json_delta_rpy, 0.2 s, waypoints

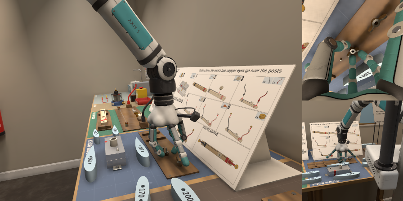R 610 287 21, 0 0 -100, -100 -1 0, 26, tips 0 -21 146, 111 -36 131, 12 17 146, -13 17 146, -109 -35 133. Base. Camera 555 -287 284, 3 98 -17, 100 -4 -7

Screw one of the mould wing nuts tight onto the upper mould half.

{"arm": {"position": {"x": 0.1, "y": -0.9, "z": -2.2}, "rotation": {"roll": 0.3, "pitch": 0.2, "yaw": -0.5}, "grip": 0.11, "thumb": {"thumb_x": 0.0, "thumb_y": 4.0, "thumb_z": 0.0}, "index": {"index_x": 1.5, "index_y": -0.6, "index_z": -1.7}, "middle": {"middle_x": -2.9, "middle_y": -3.9, "middle_z": 0.0}, "ring": {"ring_x": 2.9, "ring_y": -2.9, "ring_z": 0.0}, "little": {"little_x": -4.6, "little_y": -1.3, "little_z": -4.5}}, "base": {"forward": 0.1, "left": -0.1, "turn_left": 0.0}}
